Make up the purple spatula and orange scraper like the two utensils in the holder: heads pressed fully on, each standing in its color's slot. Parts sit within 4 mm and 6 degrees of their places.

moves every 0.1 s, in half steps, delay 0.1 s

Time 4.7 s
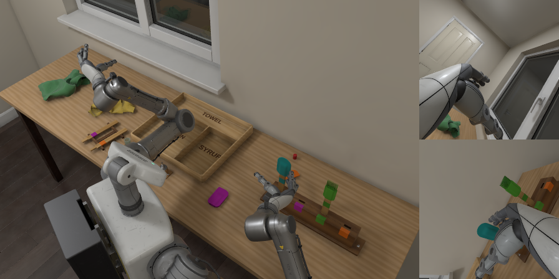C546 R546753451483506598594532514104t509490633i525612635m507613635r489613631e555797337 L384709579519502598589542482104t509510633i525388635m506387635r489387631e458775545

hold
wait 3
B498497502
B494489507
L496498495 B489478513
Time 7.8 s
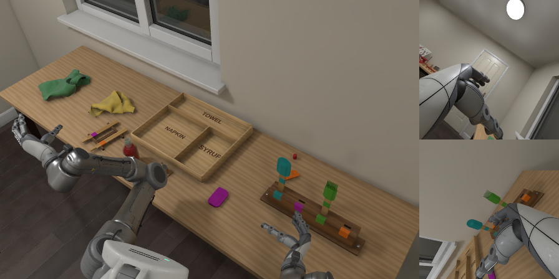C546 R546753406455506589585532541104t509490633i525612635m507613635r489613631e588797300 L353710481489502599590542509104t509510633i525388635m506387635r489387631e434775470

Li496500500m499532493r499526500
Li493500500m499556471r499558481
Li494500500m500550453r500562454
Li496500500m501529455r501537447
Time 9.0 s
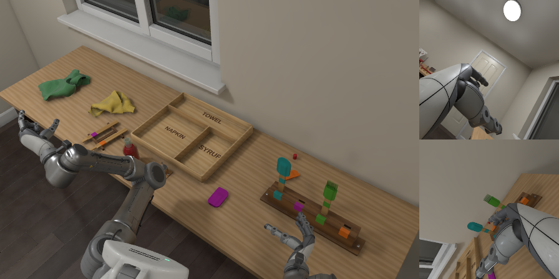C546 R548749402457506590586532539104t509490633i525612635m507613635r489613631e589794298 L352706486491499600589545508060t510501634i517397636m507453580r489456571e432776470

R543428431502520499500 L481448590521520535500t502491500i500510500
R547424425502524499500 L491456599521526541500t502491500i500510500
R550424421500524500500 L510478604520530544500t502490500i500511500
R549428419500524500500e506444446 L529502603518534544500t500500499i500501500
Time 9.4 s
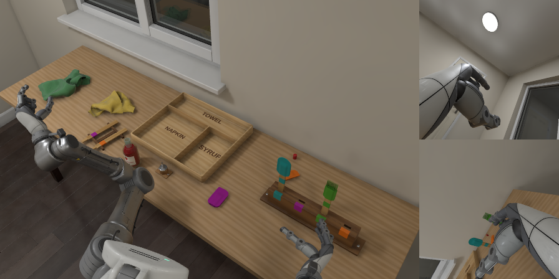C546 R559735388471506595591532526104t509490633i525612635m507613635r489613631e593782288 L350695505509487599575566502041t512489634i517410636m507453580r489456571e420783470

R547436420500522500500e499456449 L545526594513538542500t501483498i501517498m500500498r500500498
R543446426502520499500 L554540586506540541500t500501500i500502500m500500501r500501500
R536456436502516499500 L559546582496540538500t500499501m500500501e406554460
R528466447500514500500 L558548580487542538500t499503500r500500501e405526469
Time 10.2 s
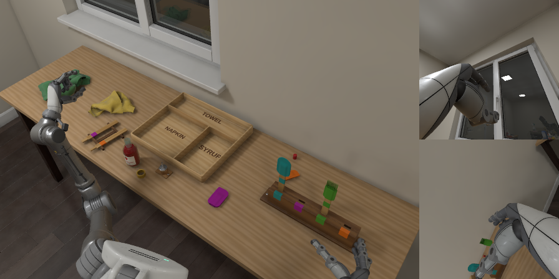C546 R573718366490506599594532508104t509490633i525612635m507613635r489613631e592769272 L371715541562513577524590465032t513483634i517416636m507453580r489457571e384801458

L485594554452524520500
R499500498 L477598548447518517500
L473598545443508514500
L472598544444500510500
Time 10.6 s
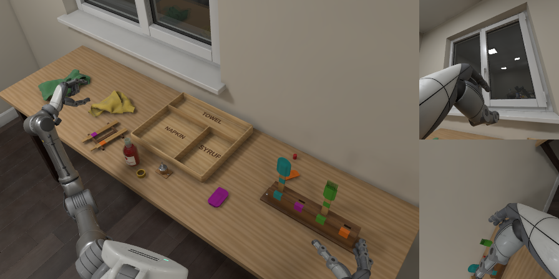C546 R573718366490506599595532508104t509490633i525612635m507613635r489613631e592770271 L368736552569545556505575434032t513483634i517416636m507453580r489456571e368794455

L471600544444492506500
L472602544445486503500
L472602544446478500500
L472602544448470500500
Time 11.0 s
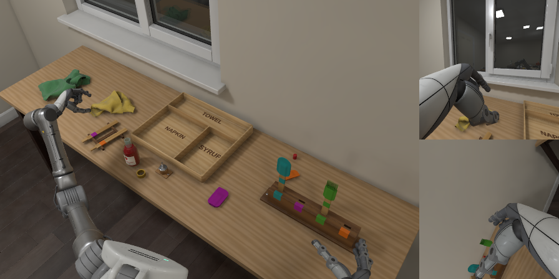C546 R573718366490506599595532508104t509490633i525612635m507613635r489613631e592770271 L362758561566565538508544411032t513483634i517416636m507453580r489456571e362786455

L474602541454464497500
L474602541459458495500
L475604540467452494500
L476604538474448495500
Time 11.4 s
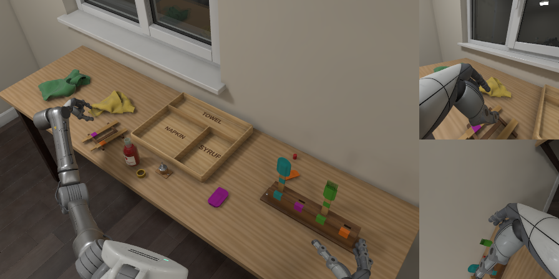C546 R573718366490506599595532508104t509490633i525612635m507613635r489613631e592770271 L356779570560574532533514406032t513483634i517416636m507453580r489456571e363784456

L482600531481450497500
L489594526488454498500
L497582519493462499500
L500570511496472500500
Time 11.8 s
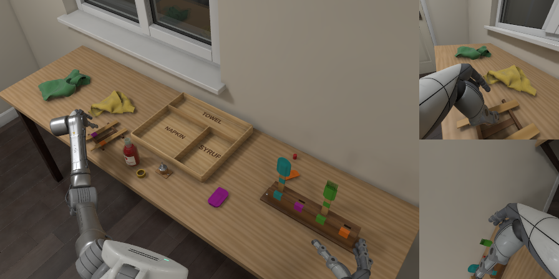C546 R573718366490506599595532508104t509490633i525612635m507613635r489613631e592770271 L352800577551576541561501421032t513483634i517416636m507453580r489456571e370790457

L502550506498484501500
L503532501500490500500
L504514498
hold
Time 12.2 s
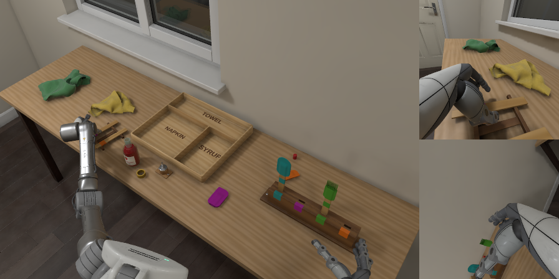C546 R573718366490506599595532508104t509490633i525612635m507613635r489613631e592769271 L353810578546576545570500428032t513483634i517416636m507453580r489456571e374796457

hold
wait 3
R500498496 L500494496
hold
hold
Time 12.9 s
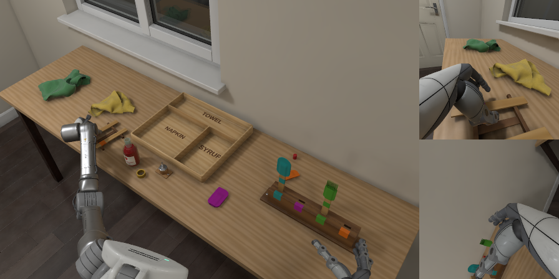C546 R573718366490506599595532508104t509490633i525612635m507613635r489613631e592770271 L353810578546576545570500429032t513483634i517416636m507453580r489456571e375796457

R500500496
hold
L498498496t500499500i499502500
R500498496 L499506498500502500500t501495500i500506500
L498514501498504501500
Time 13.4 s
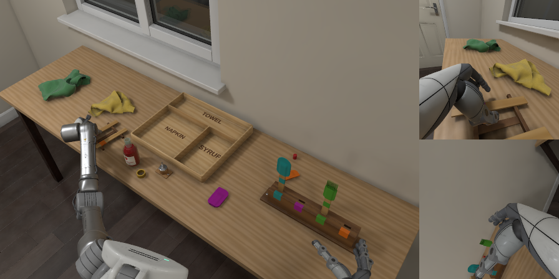C546 R573718366490506599594532508104t509490633i525612635m507613635r489613631e592770271 L353810578546576545570500429032t513482634i516416636m507453580r489456571e374797457

L499520503498506501500i500506500
L498520501t501497500i500506500
L500518500t501497500i500506499
L499514498t501496500i500507499
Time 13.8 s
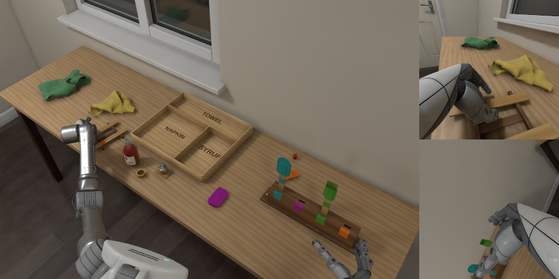C546 R573718366490506599595532508104t509490633i525612635m507613635r489613631e592770271 L352814579547577543568499426023t514477634i517423636m507453580r489456571e374796457

L501506497t501496500i500506500
Lt501496500
Lt501496500i500504500
Lt501496500i500506500
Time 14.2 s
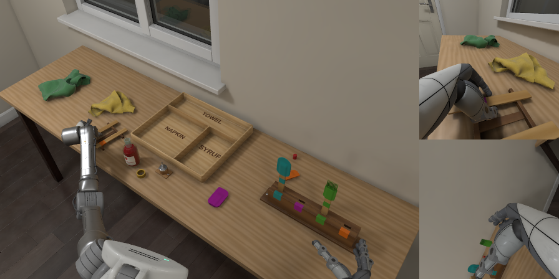C546 R573718366490506599595532508104t509490633i525612635m507613635r489613631e592770271 L353816579547577543568500426015t515473634i517430636m507453580r489456571e375796457

L499498498500502500500t501496500
Lt500499500i500501500
Lt500492498i501508497m500500498r500500499
Lt501484495i502515494m500500496r500500497
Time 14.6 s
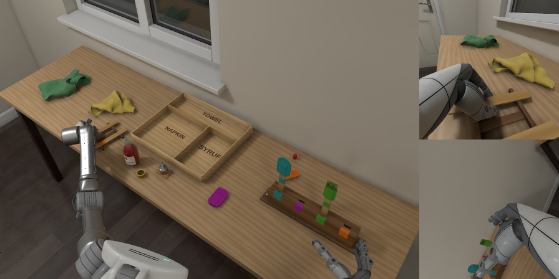C546 R573718366490506599595532508104t509490633i525612635m507613635r489613631e592770271 L352816579548577542567499426011t515471634i517433636m507453580r489456571e374796457

L501492497t502480494i503519493
L500472496t501481494m500500497r500500497
L501446491t501480494i503519493m500500497r500500497
L508418482t501480494m500500497r500500497
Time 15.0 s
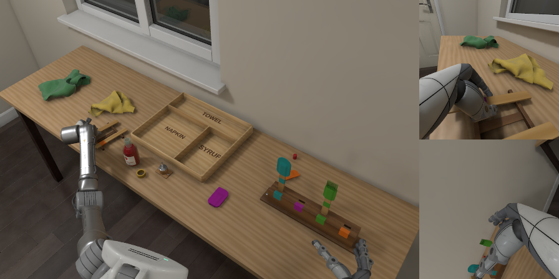C546 R573718366490506599595532508104t509490633i525612635m507613635r489613631e592770271 L352813579548577542567499426009t515469634i517435635m507453576r489456568e374796457

L522402469500502500500t501480494m500500497r500500497
L539394452502504504500t501480494m500500497r500499497
L552396436501508508500t501480494m500500497r500499497
L560400426503514512500t501480494m500500497r500499497
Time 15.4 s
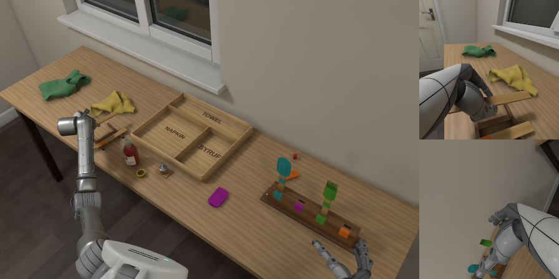C546 R573718366490506599595532508104t509490633i525612635m507613635r489613631e592770271 L358794572546578543566502425009t515469634i517435635m507452572r489456564e373796456

L565404422503518518500t501480494m500500497
L566406419505524524500t501480494m500500497r500499498
L569408420507528527500t501480494m500499498
L572410421508532529500t501480494r500498499
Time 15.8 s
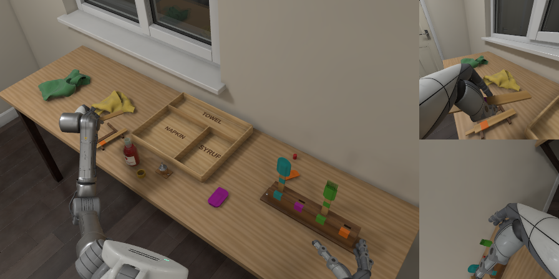C546 R573718366490506599595532508104t509490633i525612635m507613635r489613631e592770271 L370775556540582540555513418009t515469634i517435635m507452569r489455561e371800453

L575412420508534529500t501480494m500499499
L582418421510534530500t501480494
L592428424510534530500t501480494
L602436426510534530500t501480494
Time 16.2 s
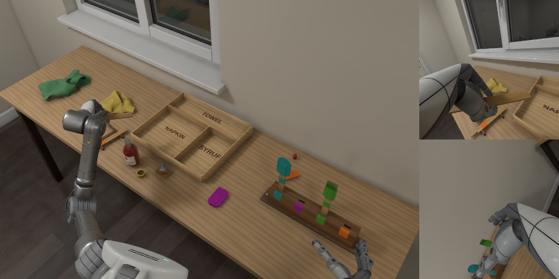C546 R573718366490506599595532508104t509490633i525612635m507613635r489613631e592770271 L386758540529587539532530410010t515469634i517435635m507451568r489453560e368797453

L609444428511534528500t501480494
L610448431513534527500t501480494
L612450431513534527500t501480494
L610450431516534528500t501480494e487446516
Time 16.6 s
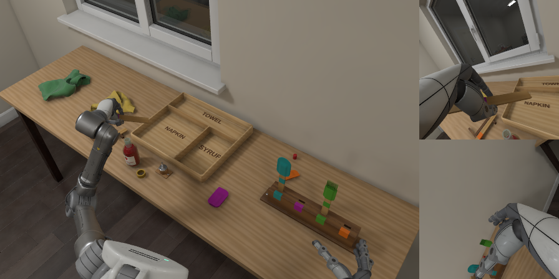C546 R573718366490506599594532507104t509490633i525612635m507613635r489613631e592770271 L407748526520589541504542409010t515469634i517435635m507451568r489453560e368792455

L611450429517534526500t501480494e480434515
L609452429517534526500t501480494
L611450429517534526500t501480494e496422523
L612452431519534525500t501480494e498410520
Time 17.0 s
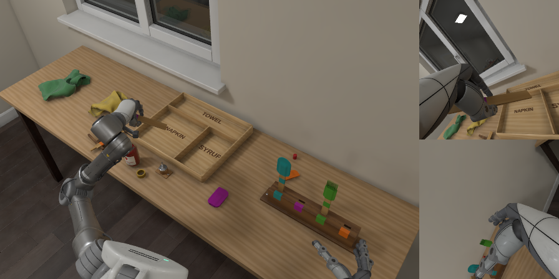C546 R573718366490506599595532507104t509490633i525612635m507613635r489613631e592770271 L430738513512587549475550417010t515469634i517435635m507451568r489453560e366780459

L609452429520534522500t501480494e514412523
L608452430519536520500t501480494
L609456429519536520500t501480494
L611462429522536521500t501480494
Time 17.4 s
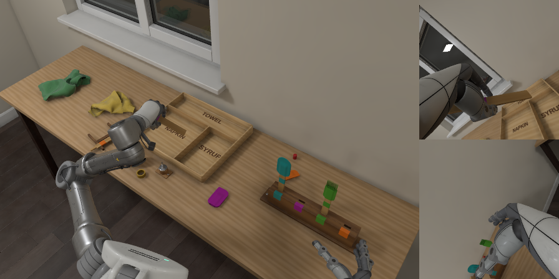C546 R573718366490506599594532507104t509490633i525612635m507613635r489613631e592770271 L452728499509581558449554433010t515469634i517435635m507451568r489453560e369762464

L614472430524536521500t501480494
L616492429523536519500t501480494
L617512431525534518500t501480494
L614534434525534518500t501480494
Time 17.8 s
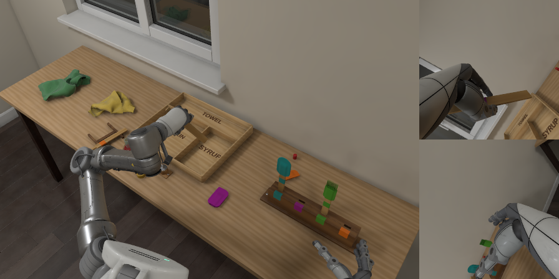C546 R573718366490506599594532507104t509490633i525612635m507613635r489613631e592770271 L475724486512572568428553456010t515469634i517435635m507451568r489453560e383752471

L611548438524536516500t501480494
L609556438526536515500t501480494e587554512
L608558441528536515500t500480494e591562506
L608560441528534515500t500480494e581554502
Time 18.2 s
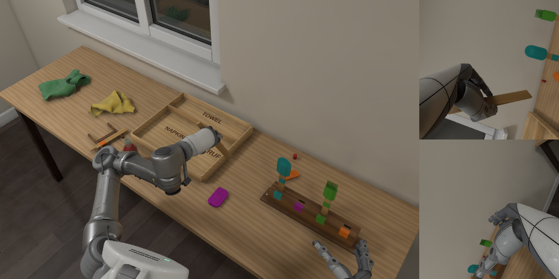C546 R573718365490506599595532507104t509490633i525612635m507613635r489613631e592770271 L498734474521561577414549485010t515469634i517435635m507451568r489453560e401757474

L606558442527534513500t500480494
L604558443527534513500t500480494
L604560443529536512500t500480494
L604558443528536510500t500480494
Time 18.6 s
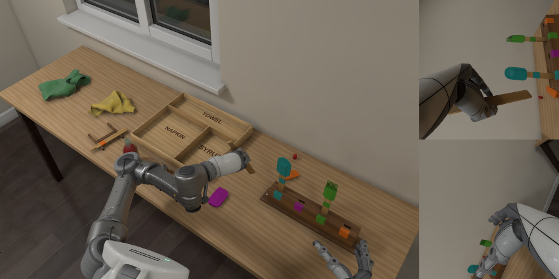C546 R573718365490506599594532507104t509490633i525612635m507613635r489613631e592770271 L521745462533548581409540514010t515469634i517435635m507451568r489453560e417766474

L605560444527536508500t500480494
L605560444529536508500t500480494e552532485
L604560447528534506500t500480494
L599556456526532505500t500480494
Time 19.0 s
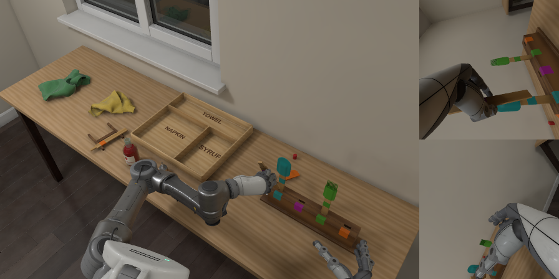C546 R573718365490506599594532507104t509490633i525612635m507613635r489613631e592770271 L543757451550534579414528542010t515469634i517435635m507451568r489453560e430774471

L590556467521528504500t500480494
L573552489514520503500t500480494
L557546507510514503500t500480494
L538534519506510500500t500480494
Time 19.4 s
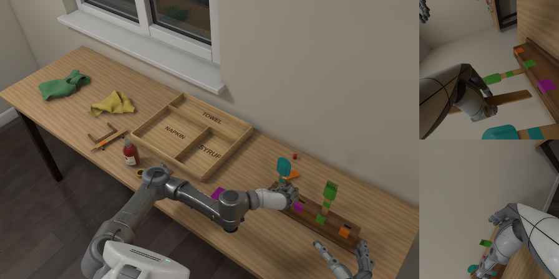C546 R573718365490506599594532508104t509490633i525612635m507613635r489613631e592769271 L561768445561526575421519558010t515469634i517435635m507451568r489453560e439780467

L522524521504506500500t500480494
L508512514t500480494
L502504506500502500500t500480494
Lt500480494
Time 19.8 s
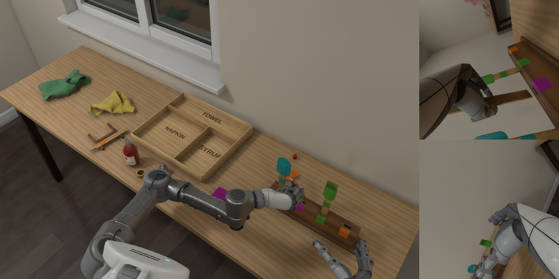C546 R573718365490506599594532508104t509490633i525612635m507613635r489613631e592769271 L566772448564524573423517562010t515469634i517435635m507451568r489453560e440782466

Lt500480494
Lt500480494
Lt500480494
L494498502t500480494
Lt500480494
L494498502t500480494
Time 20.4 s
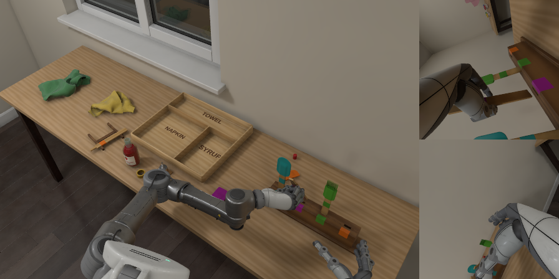C546 R573718365490506599594532508104t509490633i525612635m507613635r489613631e592769271 L566773449564524573424517562010t515469634i517435635m507451568r489453560e439782466

Lt500480494
Lt500480494
Lt500480494
L495500498t500480494
L491506495500502500500t500480494
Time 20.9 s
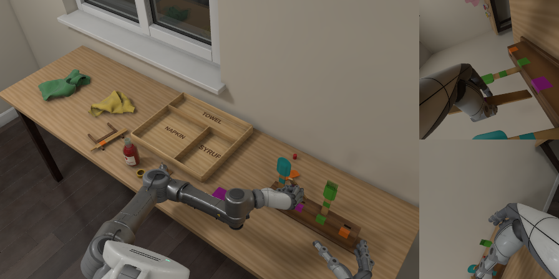C546 R573718365490506599594532508104t509490633i525612635m507613635r489613631e592769271 L566773449564524573424517562010t515469634i517435635m507451568r489453560e439782467

L488508492501504502500t500480494
L487508490t500480494
L487506490t500480494
L487506490t500480494
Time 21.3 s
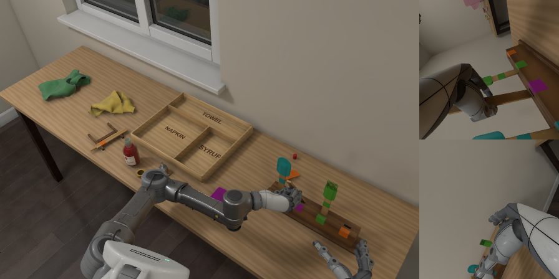C546 R573718365490506599594532508104t509490633i525612635m507613635r489613631e592769271 L564775447565524572424516563010t515469634i517435635m507451568r489453560e438783467

L489502494498500501500t500480494
L491500499496500502500t500480494
L495496509491502506500t500480494
L500490517486504512500t500480494e496450517
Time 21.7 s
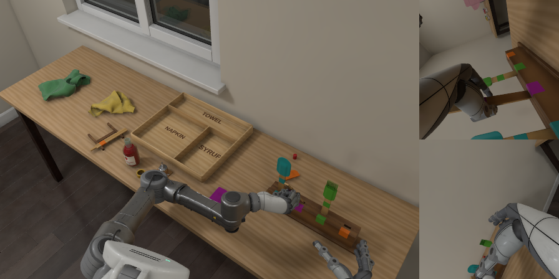C546 R573718365490506599594532508104t509490633i525612635m507613635r489613631e592770271 L563775447565526571424517563010t515469634i517435635m507451568r489453560e437784467

L509486522482504518500t500480494e502426521
L518484523481504523500t499480494e512410519
L524486522481506527500t499480494
L528488521482504531500t499480494
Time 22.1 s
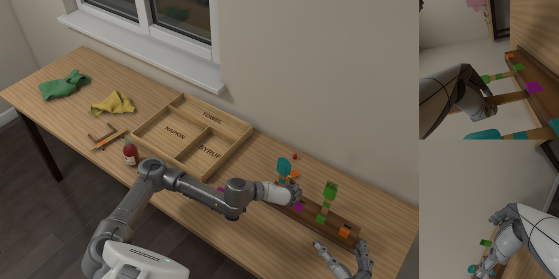C546 R573718365490506599594532508104t509490633i525612635m507613635r489613631e592770271 L566774451563543565424514564010t515469634i517435635m507451568r489453560e437771470

L528490517484504530500t499480494
L526494511490502528500t499480494
L524498505494502522500t499480494
L520500501497500519500t499480494
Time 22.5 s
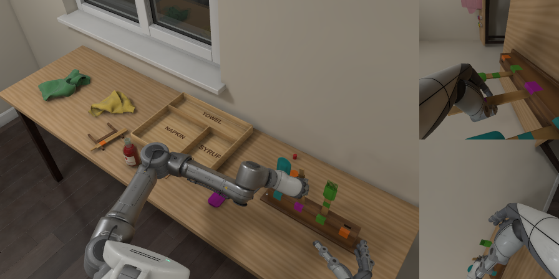C546 R573718365490506599594532508104t509490633i525612635m507613635r489613631e592769271 L572774454553561559424505564010t515469634i517435635m507451568r489453560e443752471

L511502500498500512500t499480494
L504500498t499480494
Lt499480494
Lt499480494
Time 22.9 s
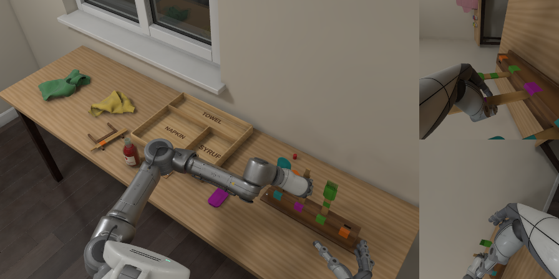C546 R573718365490506599594532508104t509490633i525612635m507613635r489613631e592769271 L574775454549565558424500565010t515469634i517435635m507451568r489453560e447745469

Lt499480494
L497504499t499480494
L497514499501500502500t499480494
L497528499t499480494
L498540501t499480494
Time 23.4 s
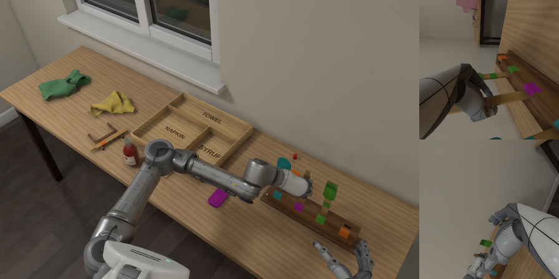C546 R573718365490506599594532508104t509490633i525612635m507613635r489613631e592769271 L574776454549565558424500565010t515469634i517435635m507451568r489453560e448746469

L496548502t499480494
L496548502t499480494
L497542499t499480494
L497532499t499480494
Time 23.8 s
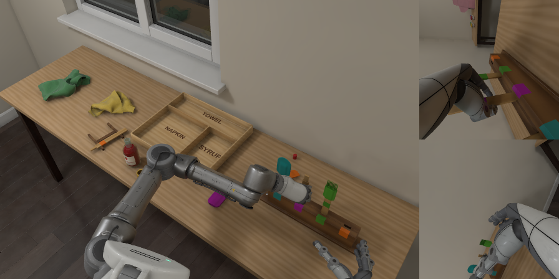C546 R573718365490506599594532508104t509490633i525612635m507613635r489613631e592769271 L574785454549565558424500565010t515469634i517435635m507451568r489453560e448753469

L497520499t499480494
Lt499480494
Lt499480494
L496498500t499480494
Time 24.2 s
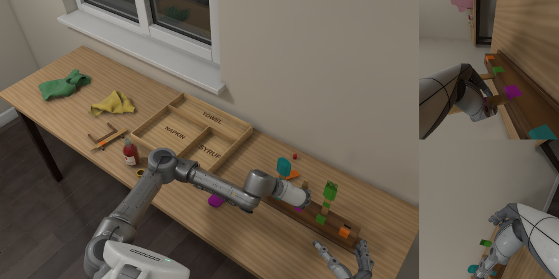C546 R573718365490506599594532508104t509490633i525612635m507613635r489613631e592769271 L574790454549565558424500565010t515469634i517435635m507451568r489453560e448757469

Lt499480494
Lt499489497i502511497
L497496497t500499500i500501500
L496496495t500501500i500499500
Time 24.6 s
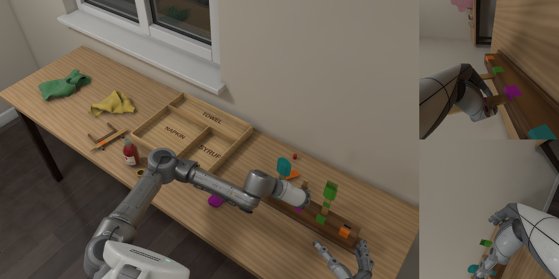C546 R573718365490506599594532508104t509490633i525612635m507613635r489613631e592769271 L574790454549565558424500565010t515469634i517435635m507451568r489453560e448757469

hold
L489496489t500501500
L474492474i500499500
L447484465t500504500i500496500
